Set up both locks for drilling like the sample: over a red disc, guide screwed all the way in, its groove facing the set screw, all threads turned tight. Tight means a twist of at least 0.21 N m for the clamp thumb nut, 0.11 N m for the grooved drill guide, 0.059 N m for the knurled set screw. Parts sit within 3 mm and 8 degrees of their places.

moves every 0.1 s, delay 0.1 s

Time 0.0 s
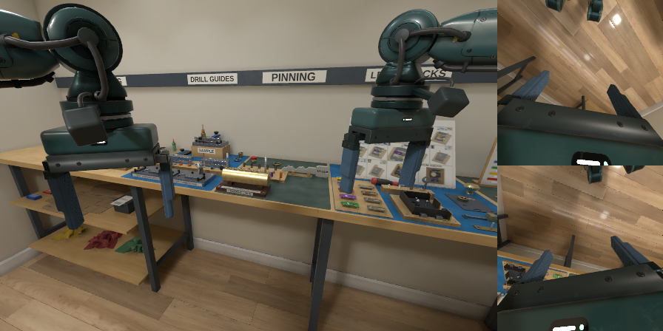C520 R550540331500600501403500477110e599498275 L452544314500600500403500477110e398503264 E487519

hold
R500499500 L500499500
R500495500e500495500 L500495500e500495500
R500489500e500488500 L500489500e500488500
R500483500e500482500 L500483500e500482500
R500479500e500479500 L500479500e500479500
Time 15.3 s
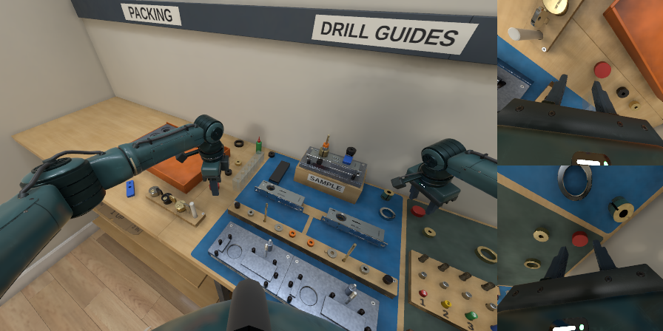C542 R627628349533594508475500597048e619564271 L469627364500600500501500600048e422565307 E500541

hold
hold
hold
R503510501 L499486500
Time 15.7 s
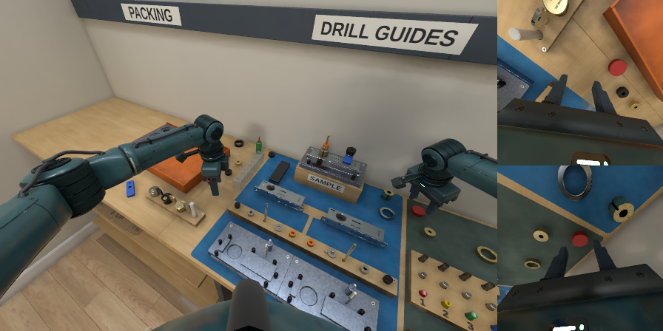C542 R627628349533594508475500597048e619564271 L469627365500600500501500600048e422565307 E500541

R507519501 L499470500e493485502
R508522501 L496455499e489477503
R507518501 L492448496e486475502
R503511501 L484446494e480477498
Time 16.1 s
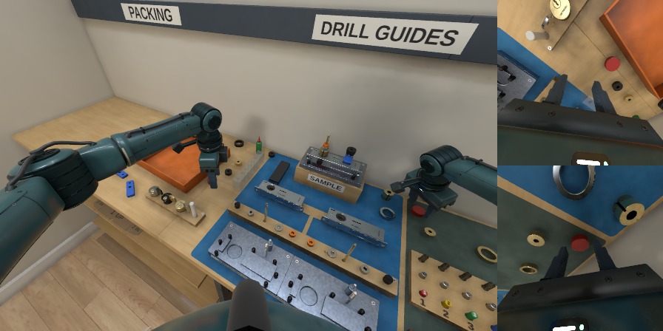C542 R629633349533594508475500597048e618566272 L469616364500600500501500600048e420560307 E500541

L477450491e475477495
L468456488e470482491
L460463484e463486485
L454475482e460490481
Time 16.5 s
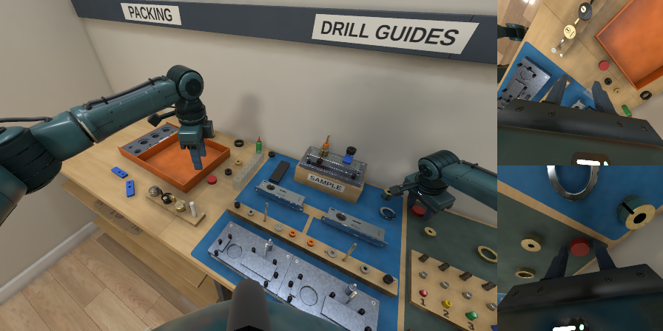C542 R630636350533594508475500597048e617567273 L460595361500600500501500600048e409550306 E500541

L452485481
L461493485
L471497489
L485500494
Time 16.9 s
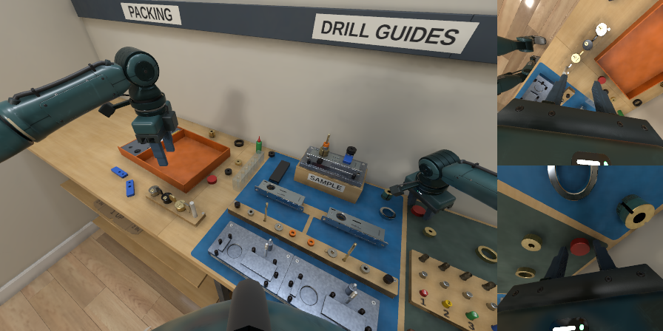C542 R630636350533594508475500597048e617566273 L441587353500600500501500600048e394547297 E500541

hold
hold
L501500500
R500500500500500500477
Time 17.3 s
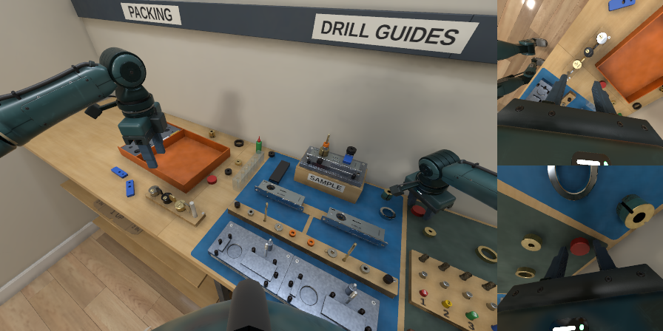C542 R630636350533594508475500597048e617566272 L437587352500600500501500600048e391547295 E500541

hold
hold
hold
R500498500500499500500
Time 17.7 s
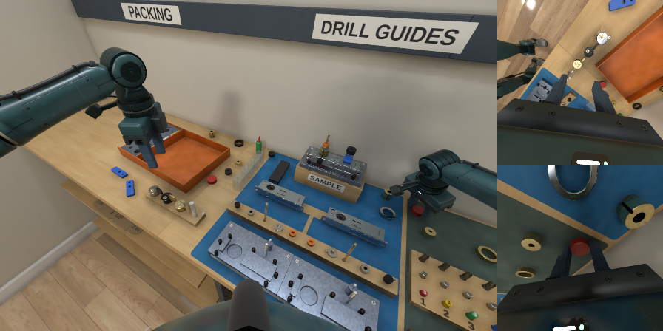C542 R630636350533594508475500597035e617566272 L438587352500600500501500600048e391547295 E500541

R499484500499496500500
R498468500497491501500
R495452499494484503500
R491443497492478504500e509476495
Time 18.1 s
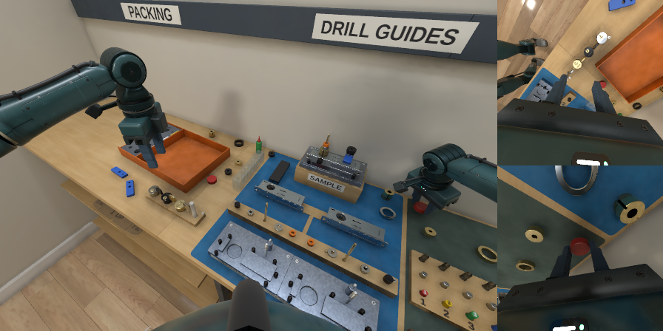C542 R629629350532594509469502595034e619564271 L438587352500600500501500600048e391547295 E500541

R484439495491474505500e508475495
R478442492491471505500
R469448489491469506500
R462453486492467506500
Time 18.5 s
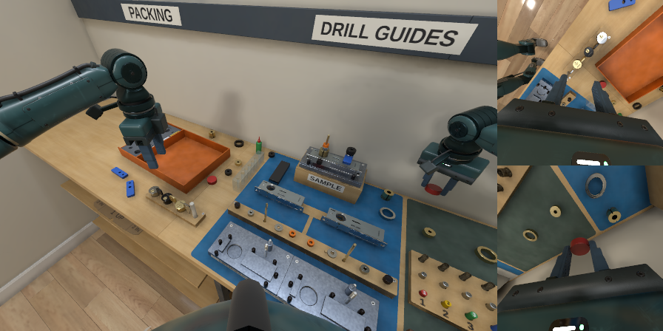C542 R623606348523597508437509577034e622555269 L438587352500600500501500600048e391548295 E500541

R455460484493466506500
R448467481493466506500
R444476479494468506500
R441484478496470506500
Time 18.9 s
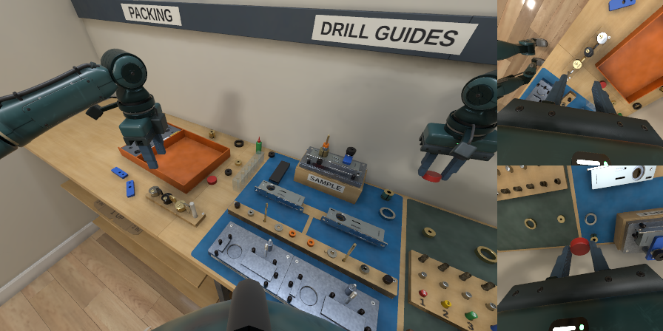C542 R605588341512599507408509537034e623551268 L438587352500600500501500600048e391548295 E500541

R440490478497472506500e498498505
R442495478497475506500
R452498482498482505500
R465500487499489503500
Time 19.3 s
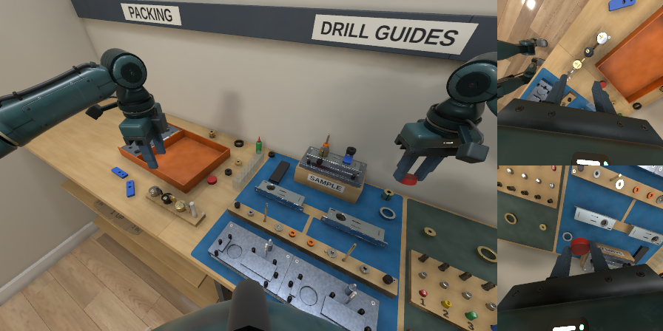C542 R582583331503600505400503497034e622550270 L438587352500600500501500600048e391548295 E500541

R481501494
R493501498
hold
hold
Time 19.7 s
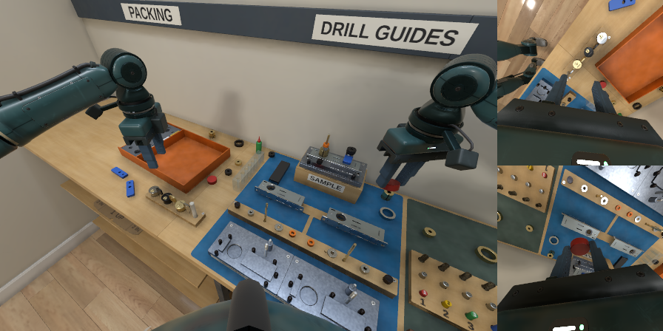C542 R572583328500600504401501488034e621551273 L438587352500600500501500600048e391548295 E500541

B500501497
B499505487
B499511472
R500500500500499500500 B499517456
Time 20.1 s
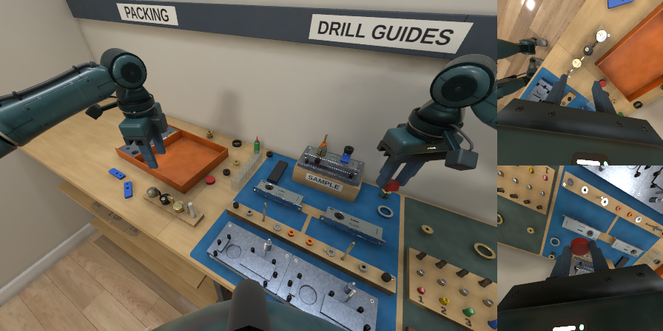C542 R572583328500600504401500488034e621551274 L437587352500600500501500600048e391548294 E500541

B499521444
R500500500500500500500 B499525435
B499527429
B499529424
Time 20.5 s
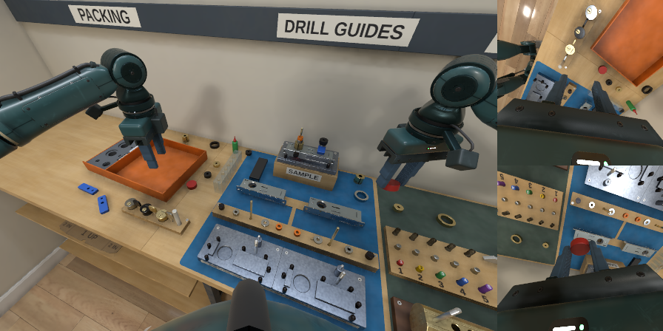C542 R572583328500600504401500487034e621551276 L438587352500600500501500600048e390548292 E500541

R499500500 B499528425
B499527428
B499525436
B499521445
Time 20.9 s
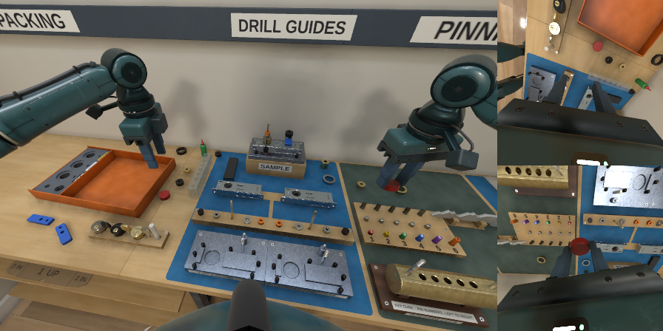C542 R572583328500600505401500487034e621551276 L438587352500600500501500600048e391548293 E500541

B499516457
B499511471
B500505486
hold
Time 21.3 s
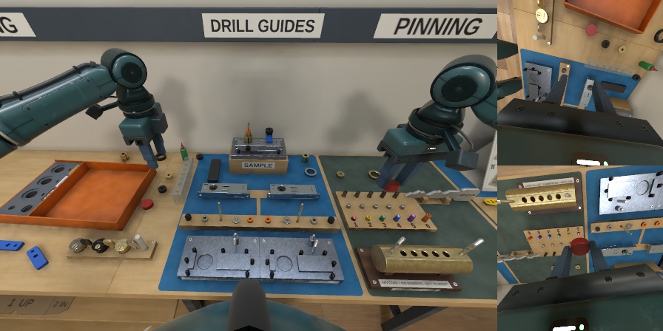C542 R572583328500600505401500487034e621551273 L438587352500600500501500600048e391548295 E500541

hold
hold
hold
R485507494500493501500 L490511500
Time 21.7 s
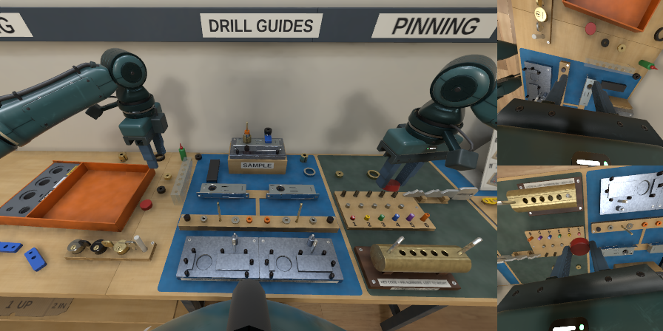C542 R572583328500600504401500487034e621551273 L438587352500600500501500600048e391548295 E500541

R469516488500484503500 L479522501
R454523483501473506500 L468534502
R446526480502465508500 L462540502
R443529478503458509500 L461544502
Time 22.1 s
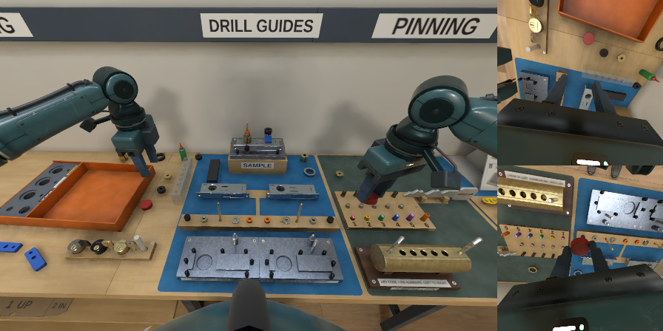C542 R558590322493600504408495460034e619554274 L428597352500600500501500600048e387551291 E500541

R442529478505456509500 L463545502
R442529479507455510500 L468548502
R444531479509456510500 L474549501
R449537480509459510500e485523508 L485542500
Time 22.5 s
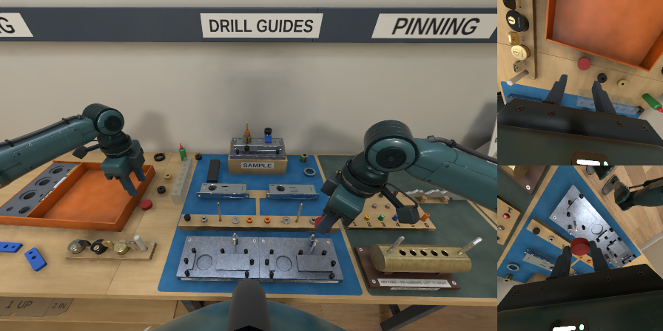C542 R534603313478598503451492413034e614563280 L413617353500600500501500600048e382558285 E500541

R456541483509465509500 L493531500
R472539489508475506500 L499516500
R486533495505485504500
R496520499503493502500
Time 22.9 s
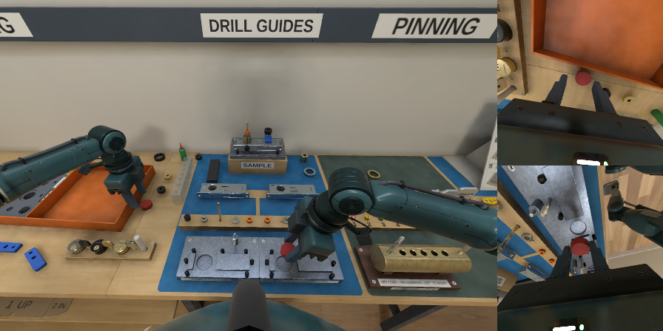C542 R518619307467594502495500400034e608573282 L410628353500600500501500600048e383562284 E500541

R500509500
R501503500
R501501500
hold
